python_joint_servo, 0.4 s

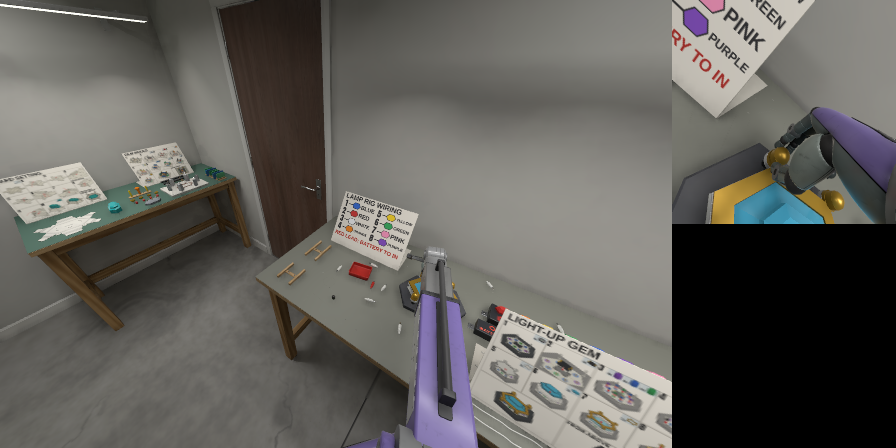R joints 33 84 125 -6 -47 12, 648 -389 937, 0 1 -100, 75 -67 -1, 17, tips 14 31 121, 24 63 123, 6 63 122, -8 29 69, -16 30 59. Torso joints 706. Base. Camera 42 151 1703, 80 -17 -57, -21 -98 0
arm.servo_j([0.578, 1.460, 0.125, -0.109, -0.826, 0.202])
arm.gripper.move(0.017)
arm.move_thumb(0.014, 0.031, 0.121)
arm.move_index(0.024, 0.063, 0.123)
arm.move_middle(0.006, 0.063, 0.122)
arm.move_ring(-0.008, 0.029, 0.069)
arm.move_little(-0.016, 0.030, 0.059)
torso.move(0.706)
base.move(0.000, 0.000, 0.000)

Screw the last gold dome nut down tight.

arm.servo_j([0.440, 1.469, 0.172, -0.623, -1.252, 1.321])
arm.gripper.move(0.002)
arm.move_thumb(0.017, 0.043, 0.118)
arm.move_index(0.022, 0.057, 0.122)
arm.move_middle(0.006, 0.056, 0.119)
arm.move_ring(-0.008, 0.029, 0.065)
arm.move_little(-0.016, 0.031, 0.057)
